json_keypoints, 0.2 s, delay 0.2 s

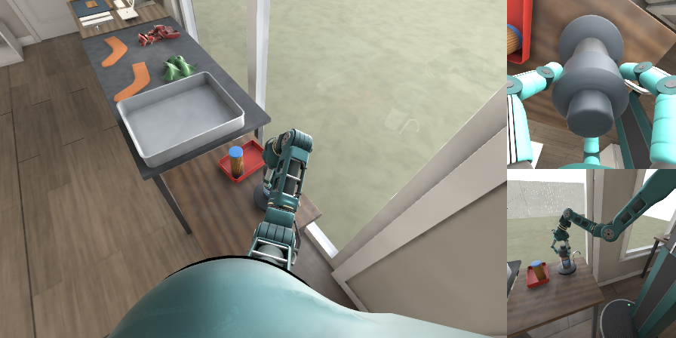R 543 -205 165, -1 0 -100, -96 -29 0, 77, tips 0 -47 152, 39 23 152, -41 24 153. Base. Head -14 55. Camera 100 -16 875, 56 -14 -82, -24 -97 0
{"arm": {"points": [543.3, -205.1, 284.8, 589.1, -190.7, 164.7, 496.2, -218.4, 165.0], "thumb": [0.0, -46.9, 152.4], "index": [39.3, 22.7, 152.4], "middle": [-41.4, 23.9, 152.8]}, "base": [0.0, 0.0, 0.000], "head": [-0.243, 0.960]}

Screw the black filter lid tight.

{"arm": {"points": [543.7, -204.9, 286.3, 594.5, -211.7, 166.2, 492.3, -198.1, 166.5], "thumb": [0.0, -51.0, 152.4], "index": [42.3, 24.3, 152.5], "middle": [-44.5, 25.1, 152.9]}}
